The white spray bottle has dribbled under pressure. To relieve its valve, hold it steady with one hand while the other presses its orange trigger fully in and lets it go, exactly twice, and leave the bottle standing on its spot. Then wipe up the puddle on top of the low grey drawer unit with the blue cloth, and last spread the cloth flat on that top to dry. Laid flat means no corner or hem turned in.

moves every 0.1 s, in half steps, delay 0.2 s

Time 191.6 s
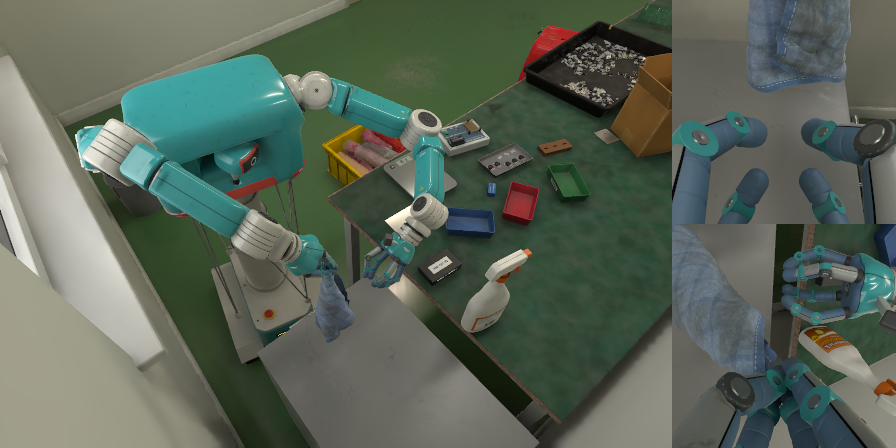C551 R485687375554582519584448484000t500498623i506500628m500504627r493500628e395622397 L510726390436557448424441529032t500523623i522500623m500477623r477500623e547696490

hold
R498498501497496500500 L498498501498502501500
R498498501494492499500
R501498502490486497500 L497498500498502501500
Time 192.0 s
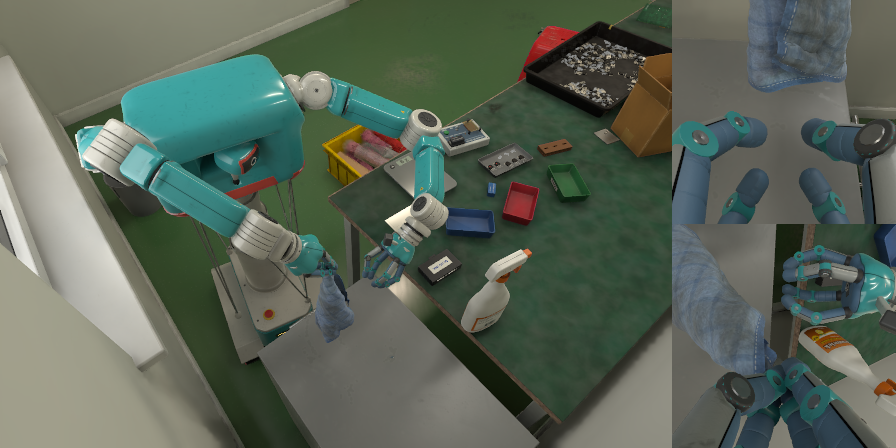C551 R484687375554582519584448486000t500498623i506500628m500504627r493500628e395622397 L510726390435556448425441529032t500523623i522500623m500477623r477500623e547696490

R501500502487482495500 L494498499498502504500
R502502499485476493500 L494498499496502505500
R502500499483472493500 L494498499496504505500
R502500499481472494500 L493498497496504505500
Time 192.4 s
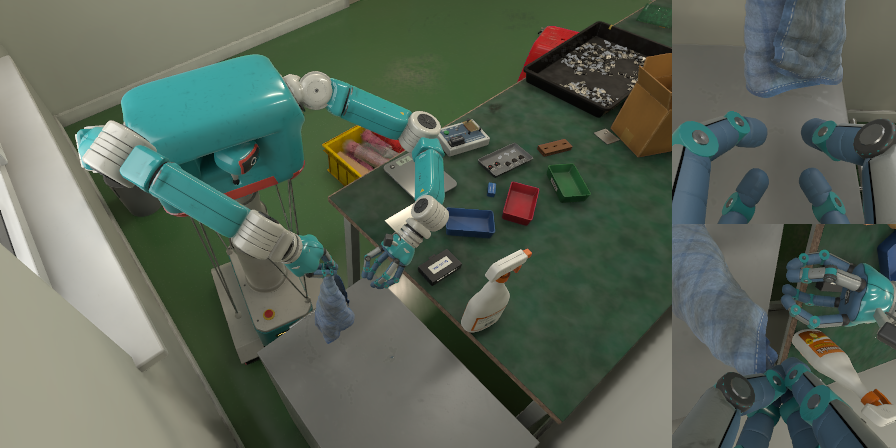C551 R485688375554582520583444506000t500498623i506500628m500504627r493500628e394623396 L509726389433553449427439532032t500523623i522500623m500477623r477500623e546698490

R500500500481472494500 L493498497495504503500
R500502500480470492500 L494498499496504505500
R500502500481470491500 L494498499496504505500
R500500500483472493500 L493500497496504505500
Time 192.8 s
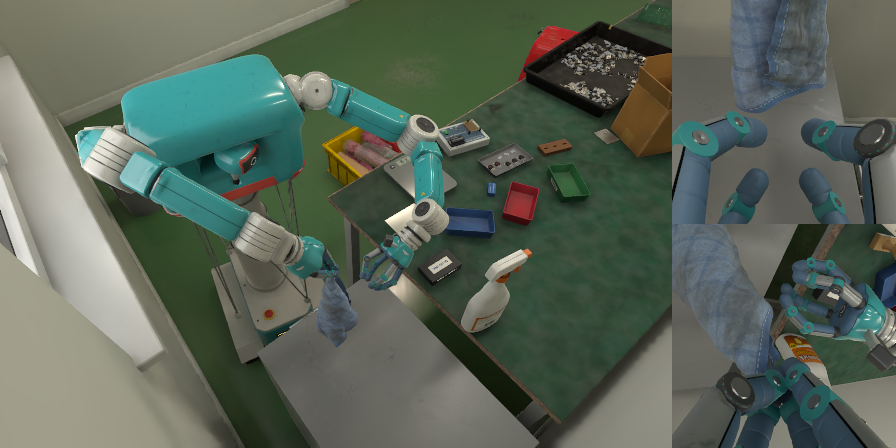C551 R485689374554582519577443529000t500498623i506500628m500504627r492500628e394625394 L508726389430550449430438536032t500523623i522500623m500477623r477500623e545700489

R502500499481472494500 L493498497496504505500
R502502499481472494500 L493498497496504505500
R500502500481472494500 L494498499496504505500
R500500500481472491500 L493498500496504505500
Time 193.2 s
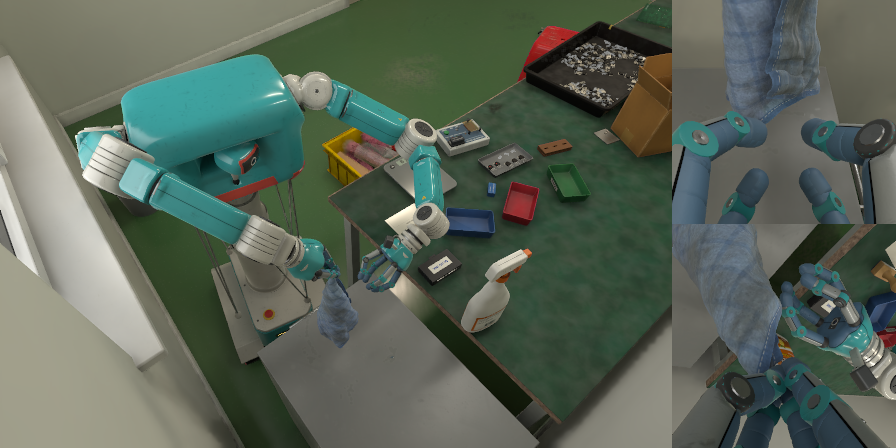C551 R486690374554582519565445552000t500498623i506500628m500504627r492500628e393627392 L507726388426545450434436540032t500523623i522500623m500477623r477500623e543702487

R501500502481472491500 L493498497496502505500
R500500500484474494500 L494500499495502503500
R502500499485478496500 L496500501497502502500
R501500502489484495500 L496498501500502503500
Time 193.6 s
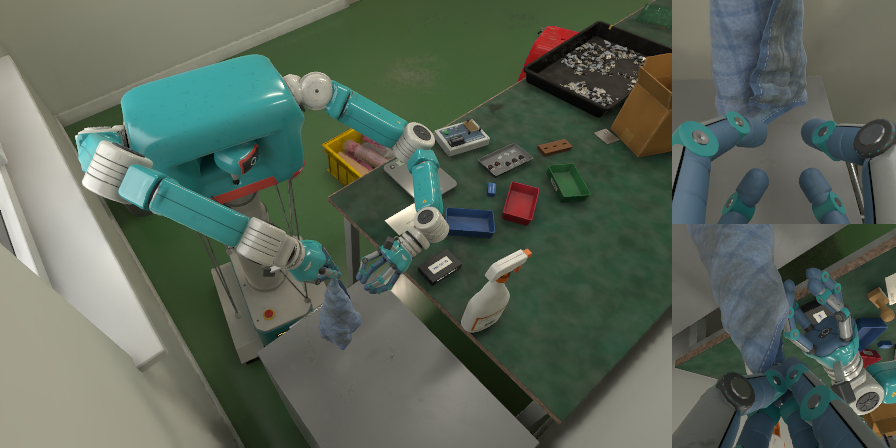C551 R486690373554582519549451572000t500498623i506500628m500504627r493500628e393629391 L505727387423541451437435543032t500523623i522500623m500477623r477500623e542705486

R500498503493490497500 L497496500498502501500
R498498501
hold
hold
